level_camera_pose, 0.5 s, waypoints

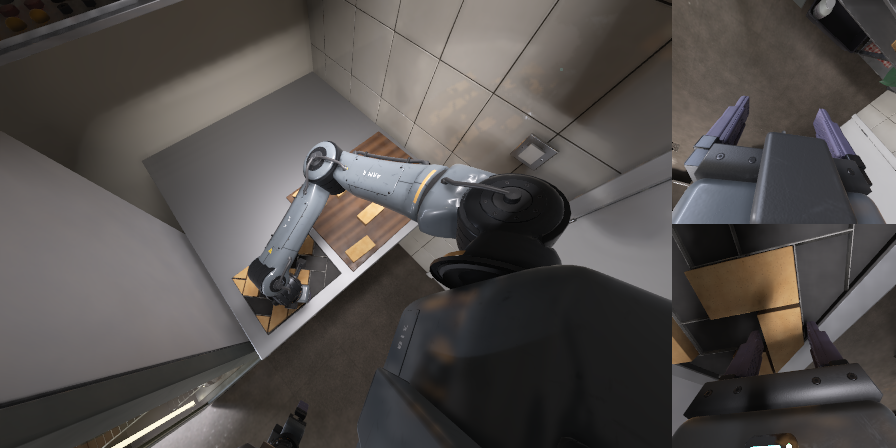R -130 811 74, 0 100 0, 100 0 -10, 63. L -117 805 -279, 0 100 0, 43 0 90, 94. Base. Head -64 67. Camera 841, 0 92 39, 100 0 0
R467703268500600500600500490063 L471701180500600500543500590094 B500500500 E500500

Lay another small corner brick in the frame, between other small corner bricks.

R469698269500600501599500490063
